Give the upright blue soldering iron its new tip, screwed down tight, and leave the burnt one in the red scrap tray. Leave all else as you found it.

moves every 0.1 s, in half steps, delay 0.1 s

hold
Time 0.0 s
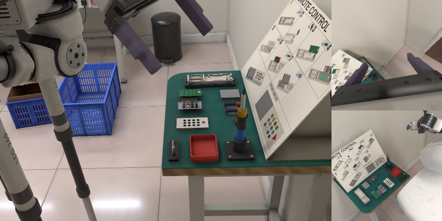C535 R499558360558571459436509424110e393561354

Re509508494
Re521522484
hold
hold
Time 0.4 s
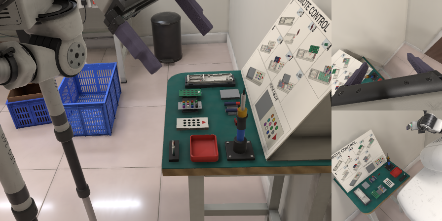C535 R499558360558571459436509424110e395563353

hold
B499500500
B491500500
B476500500
B459500500
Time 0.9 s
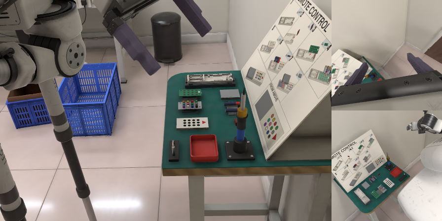C535 R498558360558571459436509424110e394563352

B448500500
B445500500
B450500500
B462500500
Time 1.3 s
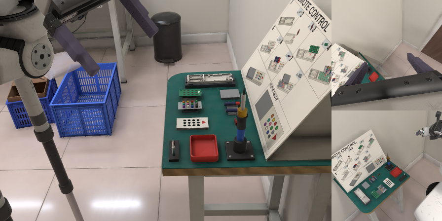C535 R476557361558571459436509424110e375563353

B478500500
hold
hold
hold
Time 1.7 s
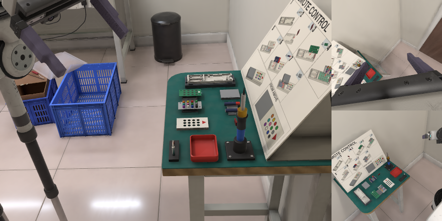C535 R468558361558570459436509424110e364563353

hold
hold
hold
hold
R521514514512512500494
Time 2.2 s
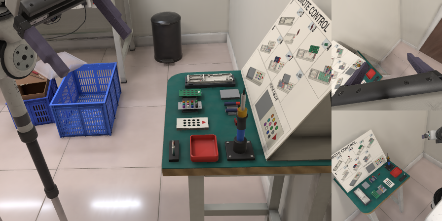C535 R468558361558571459436509424110e365563353

R547528532527524501485
R570542547539534502500
R580548554544542504475
R585550559544548506500e612450498
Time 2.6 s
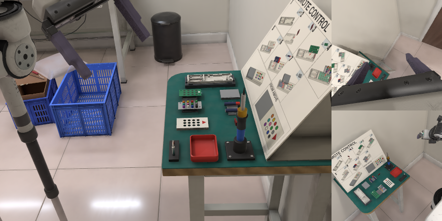C535 R477563367552577463425520437096e374557352

R585550559544550506491e631480495
R585550561542552508500e634492498
R585550559540554508491e626490510
R585548559535554511500
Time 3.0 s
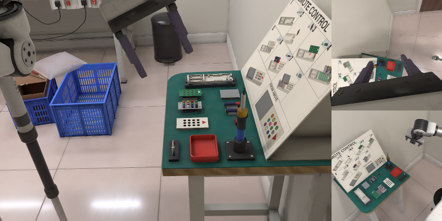C535 R495573379536589474408530475076e399550352

R585548559533556512491
R585548561531556514500
R585548559529558515492
R583550557526558517500
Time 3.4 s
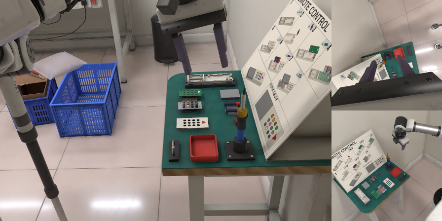C535 R512584391519597486405522520058e424548358

R580552554524556518492
R564546545517546515500
R545536532513534512500
R522518516505518507500
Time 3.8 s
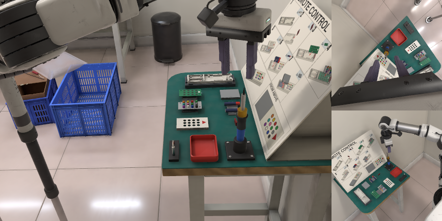C535 R528594402503600497418504558042e445551367

R507506505502506502500
hold
R500500500
R502504500500500500496
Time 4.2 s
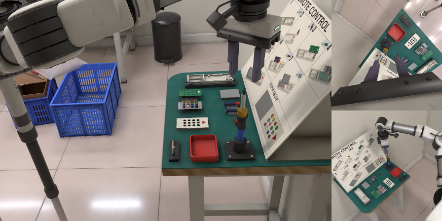C535 R531596404500600500423500564042e449552370

R501522496
R498540492500500500492
R498556490
R499562494500500500490e498536482
